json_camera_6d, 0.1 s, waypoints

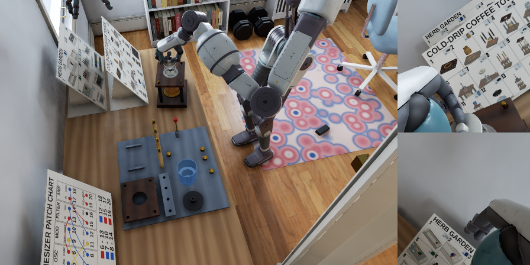R -437 -501 1251, 0 60 80, -91 33 -24, 119, tips 21 -14 152, 30 130 154, 6 130 155. L -139 -323 1420, -2 60 80, 98 -13 12, 3, tips 24 -40 133, 28 -72 136, 9 -56 79. Base. Camera 1162, -1 -60 -80
{"right": {"position": [-0.437, -0.501, 1.251], "rotation": [0.407, 0.733, -0.545, -0.913, 0.329, -0.240], "gripper": 0.119, "thumb": [0.021, -0.014, 0.152], "index": [0.030, 0.130, 0.154], "middle": [0.006, 0.130, 0.155]}, "left": {"position": [-0.139, -0.323, 1.420], "rotation": [-0.172, -0.791, 0.588, 0.985, -0.125, 0.120], "gripper": 0.003, "thumb": [0.024, -0.040, 0.133], "index": [0.028, -0.072, 0.136], "middle": [0.009, -0.056, 0.079]}, "base": [0.000, 0.000, 0.000]}

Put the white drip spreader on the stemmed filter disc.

{"right": {"position": [-0.437, -0.501, 1.251], "rotation": [0.406, 0.731, -0.549, -0.914, 0.328, -0.240], "gripper": 0.119, "thumb": [0.021, -0.014, 0.152], "index": [0.030, 0.130, 0.154], "middle": [0.006, 0.130, 0.155]}, "left": {"position": [-0.138, -0.311, 1.436], "rotation": [-0.172, -0.791, 0.587, 0.985, -0.125, 0.120], "gripper": 0.000, "thumb": [0.025, -0.044, 0.132], "index": [0.028, -0.068, 0.134], "middle": [0.009, -0.056, 0.079]}, "base": [0.000, 0.000, 0.000]}
